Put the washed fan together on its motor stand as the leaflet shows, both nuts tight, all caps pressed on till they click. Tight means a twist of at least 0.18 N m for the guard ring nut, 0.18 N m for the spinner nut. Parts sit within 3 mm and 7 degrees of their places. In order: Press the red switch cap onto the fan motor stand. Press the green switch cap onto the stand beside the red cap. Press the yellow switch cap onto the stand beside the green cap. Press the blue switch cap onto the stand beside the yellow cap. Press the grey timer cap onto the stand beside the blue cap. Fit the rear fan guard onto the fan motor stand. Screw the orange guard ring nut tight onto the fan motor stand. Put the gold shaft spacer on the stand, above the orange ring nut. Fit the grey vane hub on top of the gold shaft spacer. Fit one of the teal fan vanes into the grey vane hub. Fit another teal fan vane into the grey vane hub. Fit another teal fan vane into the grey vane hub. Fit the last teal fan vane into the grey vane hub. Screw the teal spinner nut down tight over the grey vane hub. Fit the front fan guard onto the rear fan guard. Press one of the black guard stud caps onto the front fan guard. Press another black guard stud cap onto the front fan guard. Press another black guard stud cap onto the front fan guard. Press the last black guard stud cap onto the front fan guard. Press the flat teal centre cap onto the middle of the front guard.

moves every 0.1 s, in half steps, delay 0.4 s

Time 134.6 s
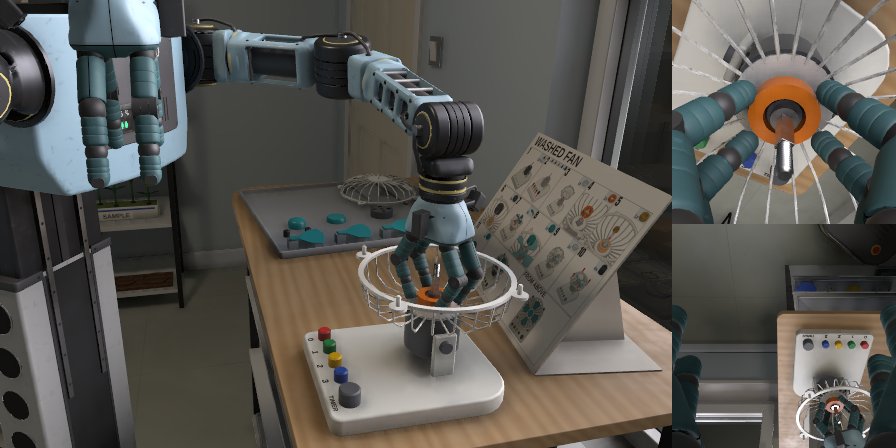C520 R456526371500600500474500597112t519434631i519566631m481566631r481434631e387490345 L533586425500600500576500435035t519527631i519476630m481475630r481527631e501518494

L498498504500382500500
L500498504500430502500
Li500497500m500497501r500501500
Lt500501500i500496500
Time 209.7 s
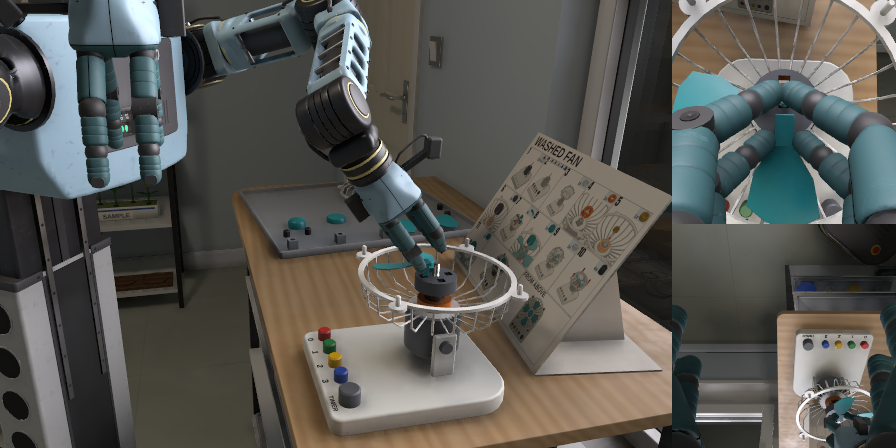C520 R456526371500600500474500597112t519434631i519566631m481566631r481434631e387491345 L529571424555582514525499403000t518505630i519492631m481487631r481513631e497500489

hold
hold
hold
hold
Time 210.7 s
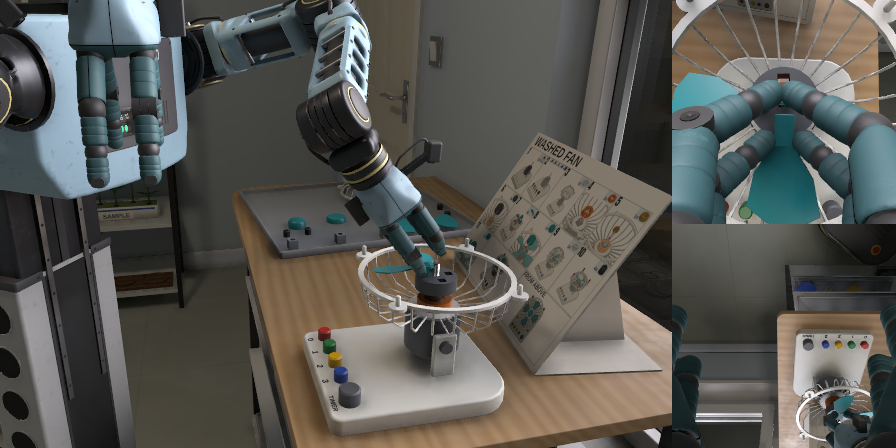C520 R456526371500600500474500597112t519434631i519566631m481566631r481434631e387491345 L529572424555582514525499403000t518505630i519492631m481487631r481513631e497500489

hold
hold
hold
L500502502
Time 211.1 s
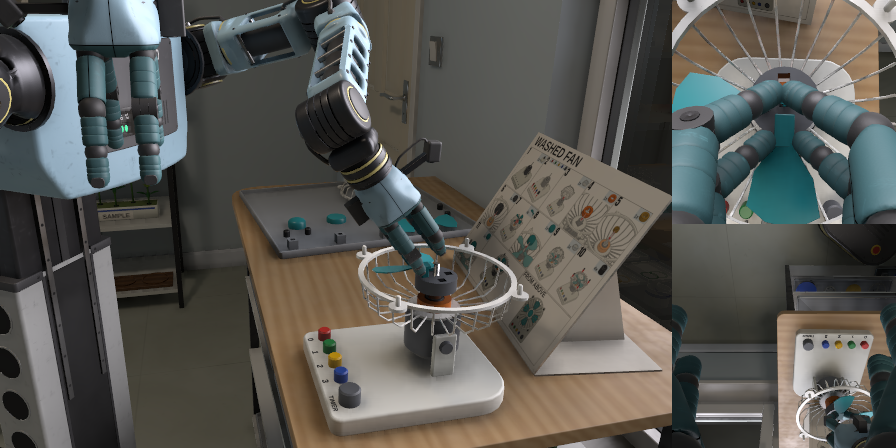C520 R456526371500600500474500597112t519434631i519566631m481566631r481434631e387491345 L529572425555582514525499403000t518505630i519492631m481487631r481513631e497500489

L500506502
L500510502500498500500
L500510502500496500500
L500510502500494500500
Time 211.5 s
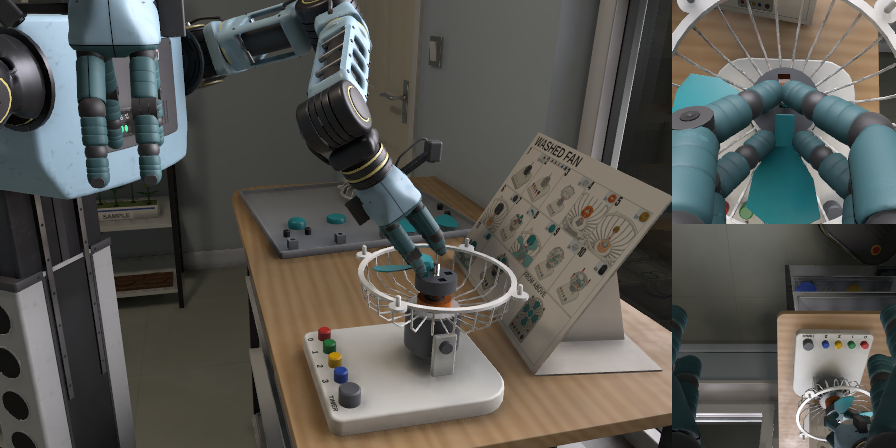C520 R456526371500600500474500597112t519434631i519566631m481566631r481434631e387491345 L529572425555582514525499403000t518505630i519492631m481487631r481513631e497500489

L500510502500492500500
hold
hold
L500502504
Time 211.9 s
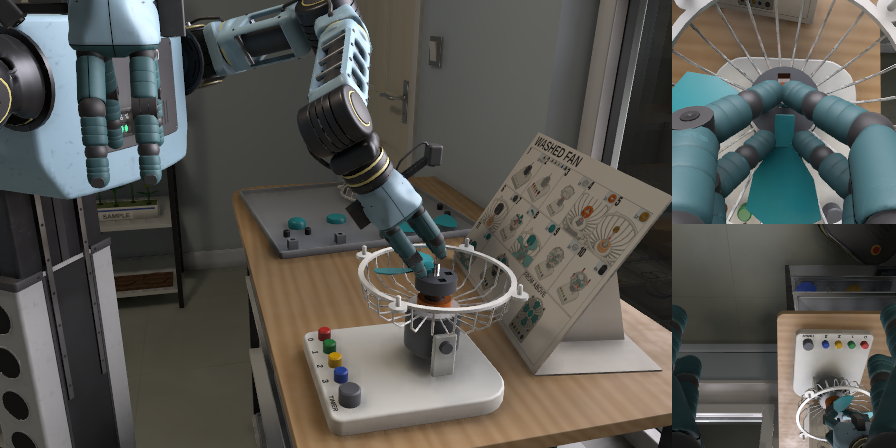C520 R456526371500600500474500597112t519434631i519566631m481566631r481434631e387491345 L530573425555582515526500404000t518505630i519492631m481487631r481513631e497501489

L500502504i500503498
hold
hold
hold
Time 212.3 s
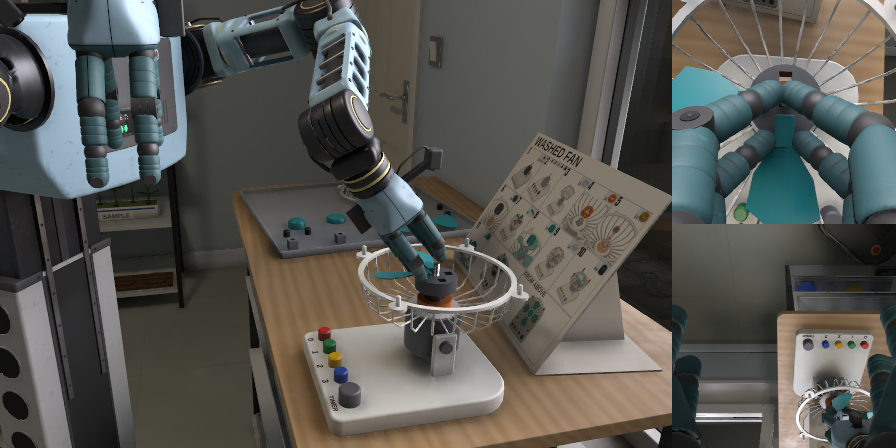C520 R456526371500600500474500597112t519434631i519566631m481566631r481434631e387491345 L529574424554582516529500404000t518505630i519492631m481487631r481513631e496502488

Lt500500499i500502499m500505498r500496499
Lt500506500i500497500m500501499r500499499
Lt500512501i500490501m500497500r500503500
Lt500513501i500489501m500496500r500504500
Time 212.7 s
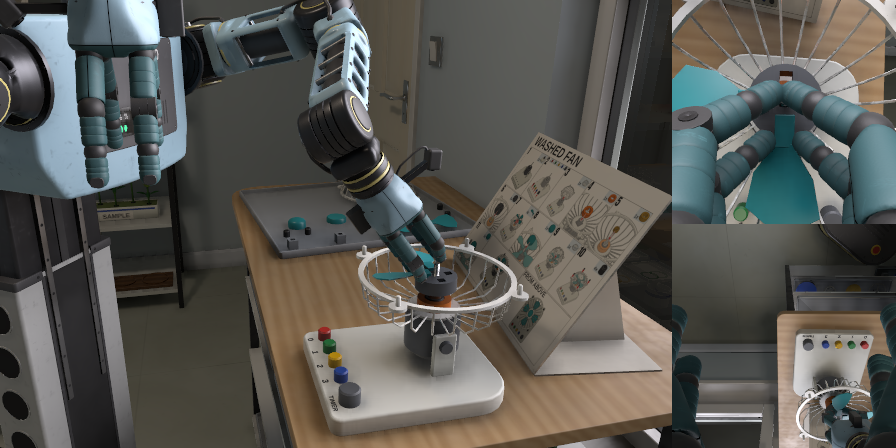C520 R456526371500600500474500597112t519434631i519566631m481566631r481434631e387491345 L529574424554582516529500404000t518505630i519492630m481487631r481513631e496502488

Lt500509501m500496500
Lt500504500r500504501
L498486502i500499500
L498464504t500499500
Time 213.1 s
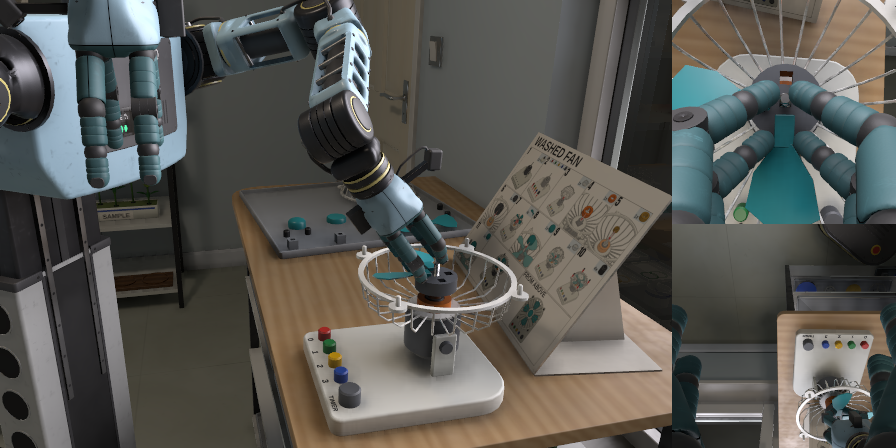C520 R456526371500600500474500597112t519434631i519566631m481566631r481434631e387491345 L529574425554582516529500404009t518513631i519487631m481485631r481515631e496502488

L498450518t500499500
L500448544498500502500r500499500
L502458581498500504500t500499500i500501500
L504472619497498506500
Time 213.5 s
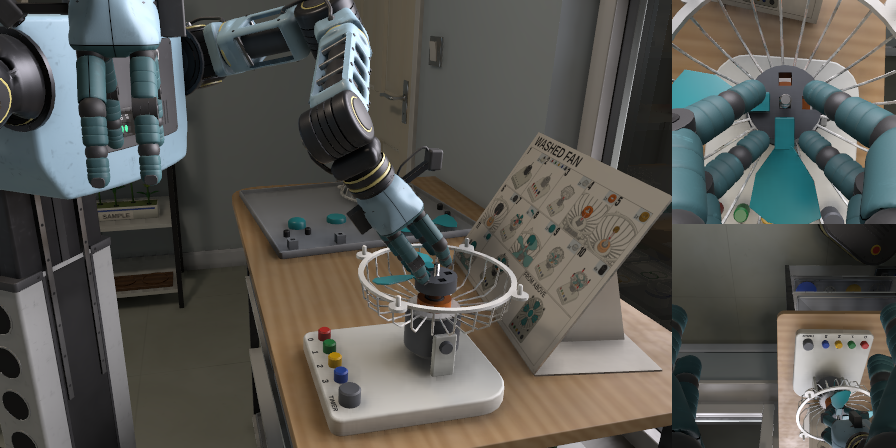C520 R456526371500600500474500597112t519434631i519566631m481566631r481434631e387491345 L530574425554582516529500404022t518519631i519481631m481482631r481518631e496502488

L505486649499498508500
L505498667499498508500
L505506675499498510500
L504512677499496510500
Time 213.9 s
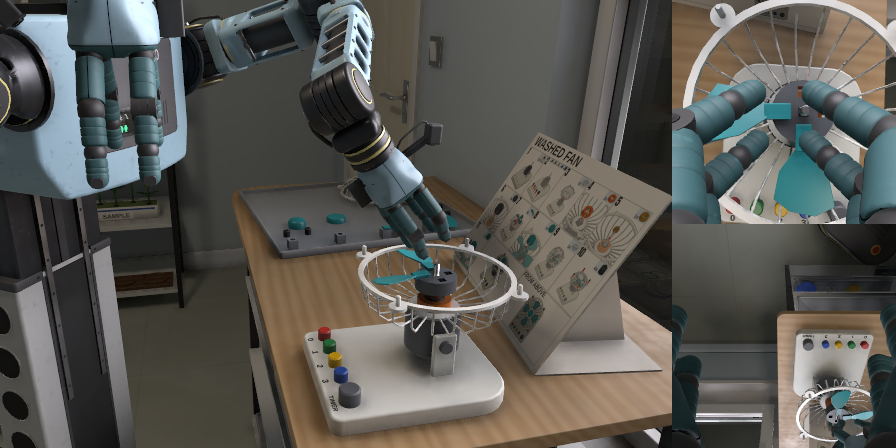C520 R456526371500600501474499597112t519434631i519566631m481566631r481434631e387491345 L530567431554583515529499404020t518518631i519482631m481482631r481518631e498497494

L504518677499496510500
L502526677499496510500
L503532675499498510500
L501540675499498510500e439564671
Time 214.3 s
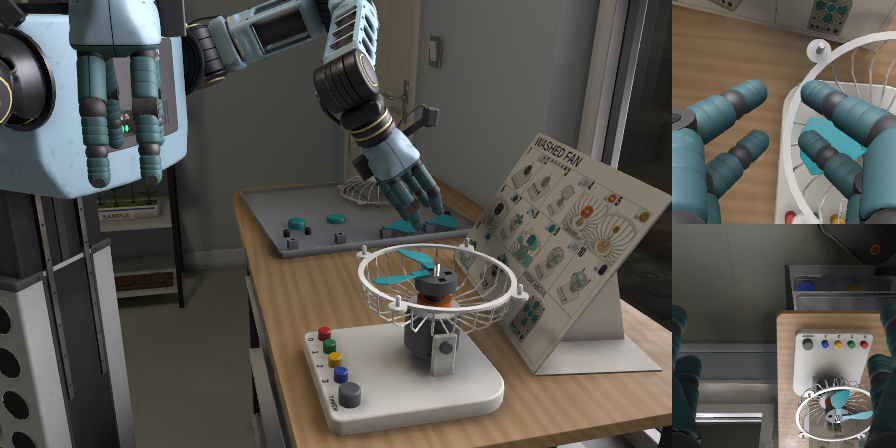C520 R456526371500600501474499597112t519434631i519566631m481566631r481434631e387491345 L531566455551585514529499404019t518517631i519482631m481482631r481518631e501493516

L503544673499498510500e423586665
L503552671499498510500e408596652
L503556669499498508500e392598638
L503560669499498508500
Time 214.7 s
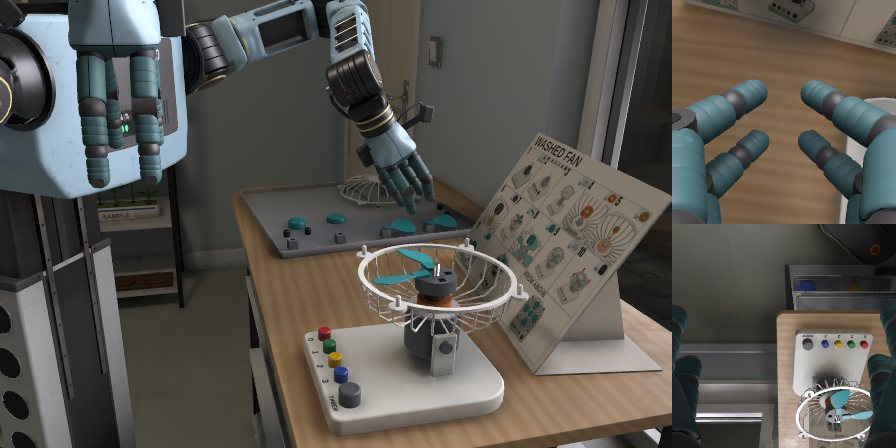C520 R456526371500600501474499597112t519434631i519566631m481566631r481434631e387491345 L532570481547587514530499405019t518517631i519482631m481482631r481518631e497496542

L501564667499496506500
L502568665501496506500
L502572663501498506500
L502574661499498508500
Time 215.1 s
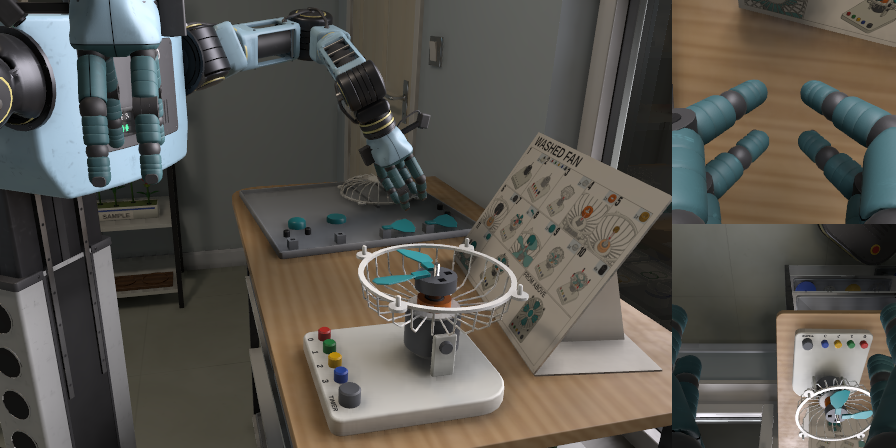C520 R456526371500600501474499597112t519434631i519566631m481566631r481434631e387491345 L533577506542590512531499405019t518517631i519482631m481482631r481518631e485509567

L503574655499498508500
L502570645499498506500
L500562621500498504500
L499554588
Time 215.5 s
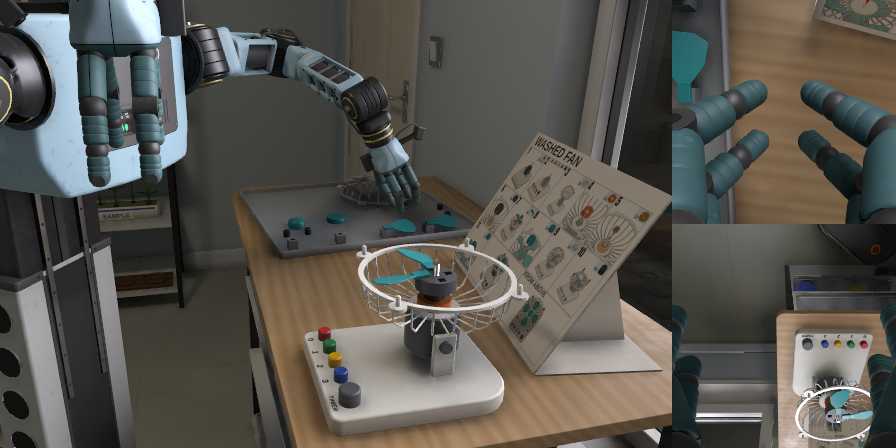C520 R456526371500600501474499597112t519434631i519566631m481566631r481434631e387491345 L534588531538592512532499405019t518517631i519482631m481482631r481518631e466520580

L498540556
L497524528
hold
hold
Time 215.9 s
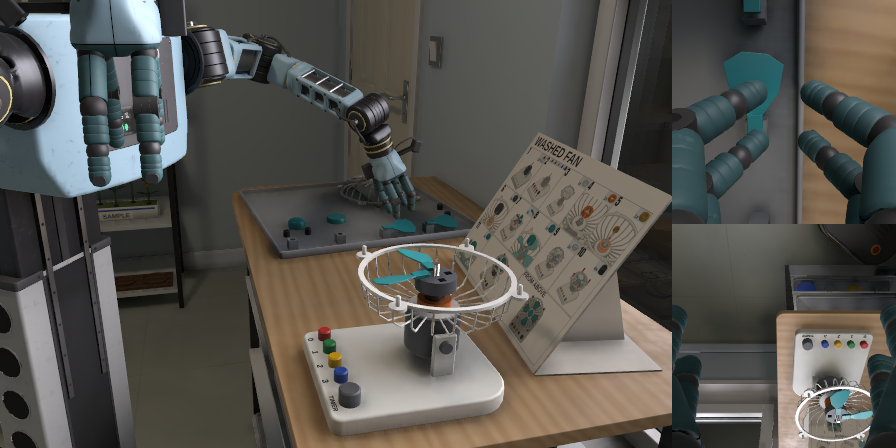C520 R456526371500600500474500597112t519434631i519566631m481566631r481434631e387491345 L535599552535593512533500405019t518517631i519482631m481482631r481518631e455523584

hold
hold
hold
hold
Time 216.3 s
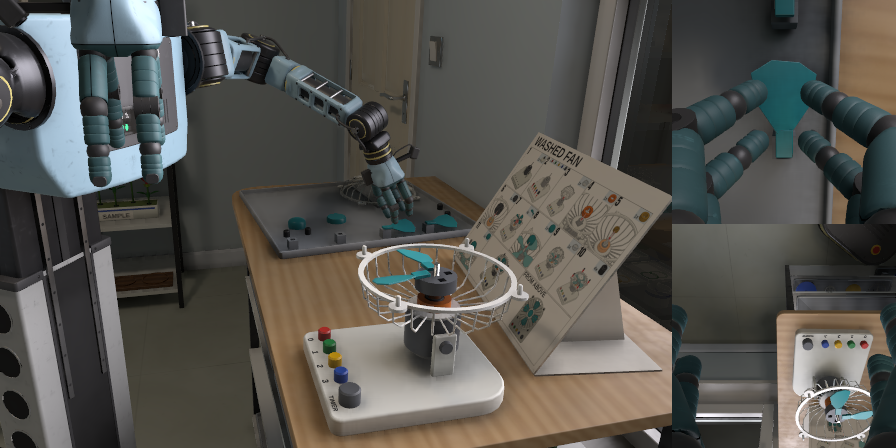C520 R456526371500600500474500597112t519434631i519566631m481566631r481434631e387491345 L535603557534593512533500406019t518517631i519482631m481482631r481518631e453523585

L498498496
hold
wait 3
L498520500
L498536500502498500500
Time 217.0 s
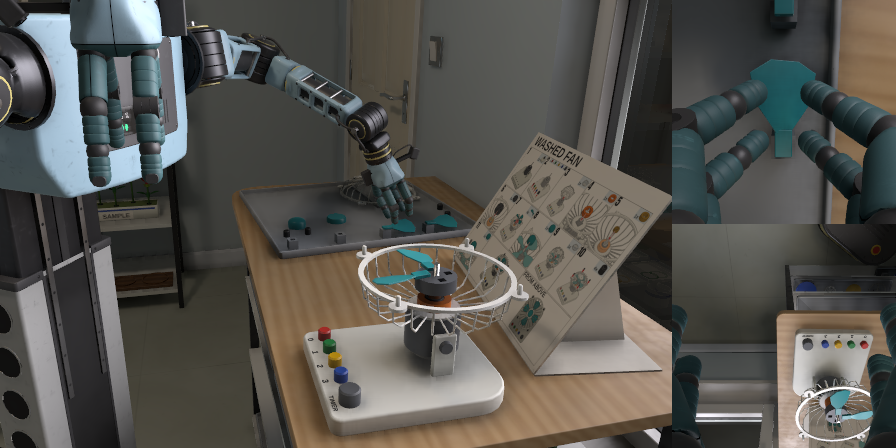C520 R456526371500600500474500597112t519434631i519566631m481566631r481434631e387491345 L535603557535593512533500406019t518517631i519482631m481482631r481518631e453523585

L498536500
hold
L498508500500500500500
L496502500
hold
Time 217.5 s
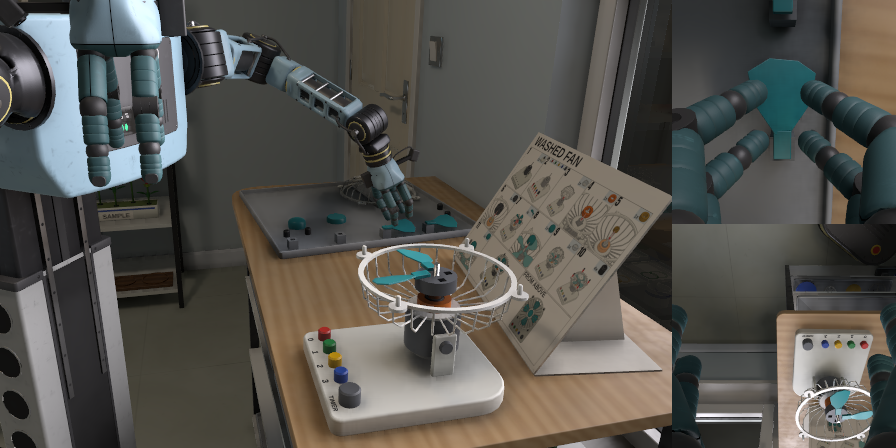C520 R456526371500600500474500597112t519434631i519566631m481566631r481434631e387491345 L535605557534593512533500406019t518517631i519482631m481482631r481518631e454523585

hold
Lt500495500i500505500m500505500r500494500
hold
Lt500495500i500505500m500505500
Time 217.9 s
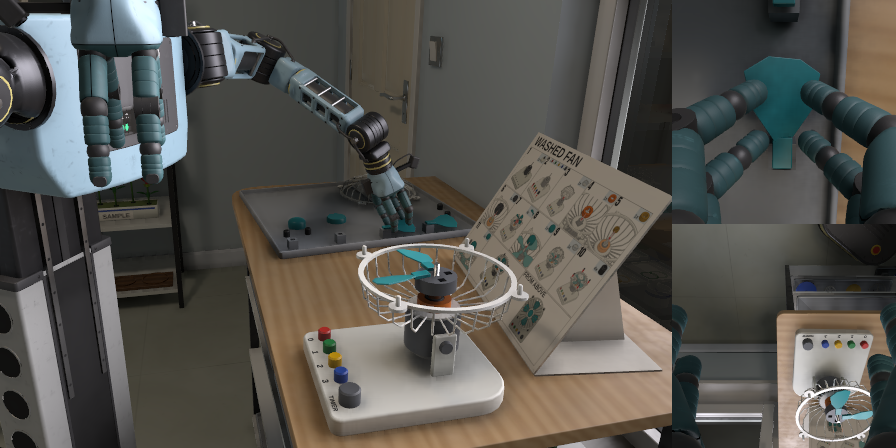C520 R456526371500600500474500597112t519434631i519566631m481566631r481434631e387491345 L535608557534593513534501406019t518517631i519482631m481482631r481518631e456523584

Lt500495500i500505500m500500499r500499500
Lt500495500i500505500m500500499
Lt500495500i500505500
Lt500495500i500505500
